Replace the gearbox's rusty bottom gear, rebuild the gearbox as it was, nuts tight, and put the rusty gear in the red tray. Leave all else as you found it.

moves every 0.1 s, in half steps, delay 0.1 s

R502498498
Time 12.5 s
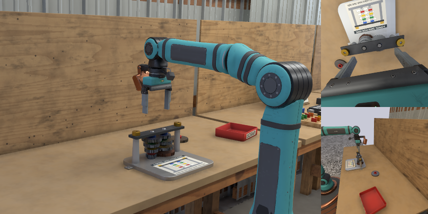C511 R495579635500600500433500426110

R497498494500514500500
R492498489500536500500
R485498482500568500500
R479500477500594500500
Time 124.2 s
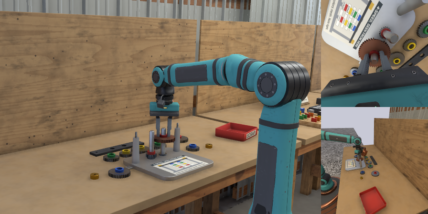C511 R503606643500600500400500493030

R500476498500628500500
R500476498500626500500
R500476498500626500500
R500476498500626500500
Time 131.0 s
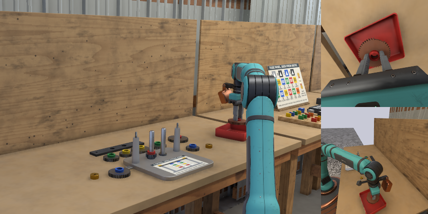C511 R593610741500600500430500429030

R496562486
R499556494
R499538496
R502520498
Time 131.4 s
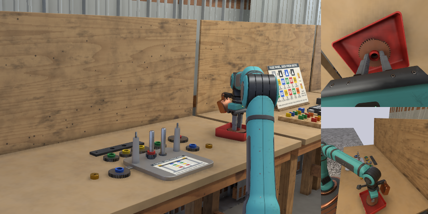C511 R592621739500600500430500429030

R501510496
hold
R500498498
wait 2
R500502498500500500514
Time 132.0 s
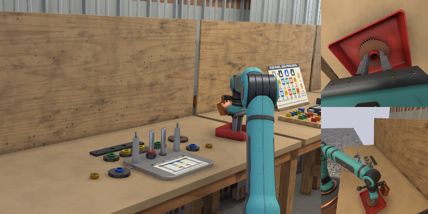C511 R592624739500600500430500429030

hold
hold
hold
R499486496
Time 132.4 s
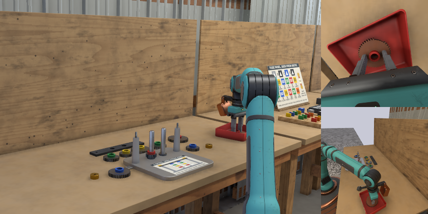C511 R592624739500600500430500429044

R496464497
R481436490
R457414482
R431412469
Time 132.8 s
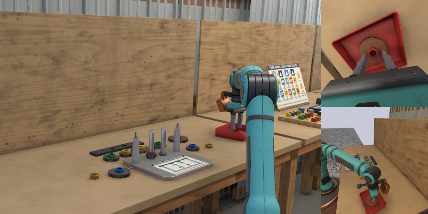C511 R591619739500600500430500429044

R408428460
R391452454
R383472453
R380486451
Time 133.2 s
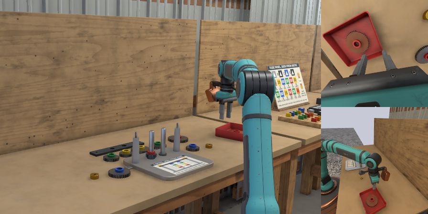C511 R574606731500600500430500429044

R380492451
R378496450
R378496450
R378498450
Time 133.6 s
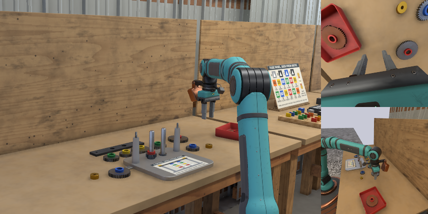C511 R552605723500600500430500429044

R380500451
R382510451
R389530452
R408548462
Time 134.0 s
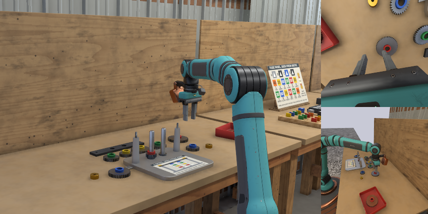C511 R533605715501600500430500429044

R442558475
R474546487
R493526495
hold
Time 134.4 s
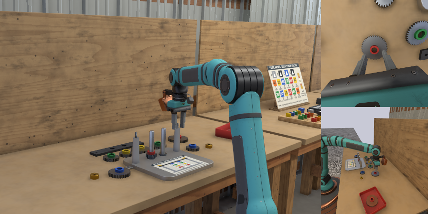C511 R520615710500600500430500429044

hold
hold
R502516498
R504534497
R504542497
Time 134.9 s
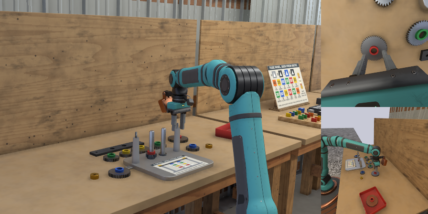C511 R520617710500600500430500429044

R502532498
R500518498
R500510498
hold
